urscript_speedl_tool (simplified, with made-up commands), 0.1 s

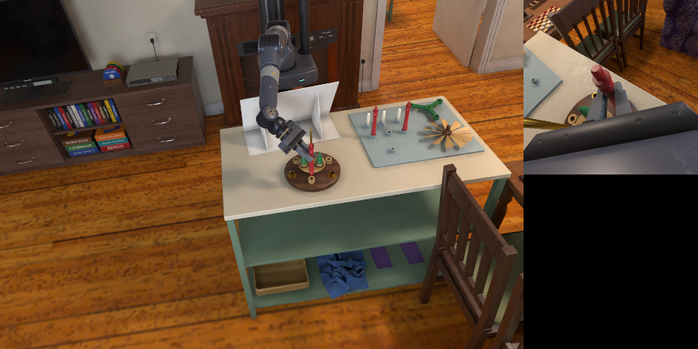R 82 958 1148, 68 57 -46, -55 -1 -83, 15. Base. Camera 1112, -7 67 74, 99 11 0

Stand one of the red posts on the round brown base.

speedl(in_tool([0.000, 0.000, 0.000, 0.00, 0.00, 0.00]), a=5)
rq_move(255)
set_base([0.000, 0.000, 0.00])
